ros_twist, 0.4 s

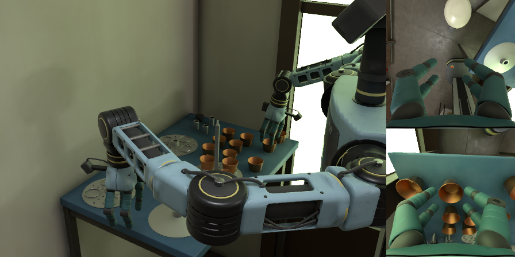R 251 -570 59, 13 -5 -99, 32 95 -1, 49, tips 18 -32 131, 19 32 131, -19 32 131, -19 -32 131. L 552 149 202, 0 0 -100, 0 -100 0, 49, tips 19 33 131, 19 -32 131, -19 -32 131, -19 32 131. Base. Camera 247 927 825, 17 -88 -45, -98 -19 0

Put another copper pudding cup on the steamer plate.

right_twist: {linear: {x: -0.002, y: 0.000, z: -0.032}, angular: {x: 0.01, y: 0.00, z: 0.00}}
right_gripper: {position: 0.049}
right_thumb: {thumb_x: 0.000, thumb_y: 0.000, thumb_z: 0.000}
right_index: {index_x: 0.000, index_y: 0.000, index_z: 0.000}
right_middle: {middle_x: 0.000, middle_y: 0.000, middle_z: 0.000}
right_ring: {ring_x: 0.000, ring_y: 0.000, ring_z: 0.000}
left_twist: {linear: {x: 0.000, y: 0.000, z: 0.000}, angular: {x: 0.00, y: 0.00, z: 0.00}}
left_gripper: {position: 0.049}
left_thumb: {thumb_x: 0.000, thumb_y: 0.000, thumb_z: 0.000}
left_index: {index_x: 0.000, index_y: 0.000, index_z: 0.000}
left_middle: {middle_x: 0.000, middle_y: 0.000, middle_z: 0.000}
left_ring: {ring_x: 0.000, ring_y: 0.000, ring_z: 0.000}
cmd_vel: {linear: {x: 0.000, y: 0.000}, angular: {z: 0.000}}
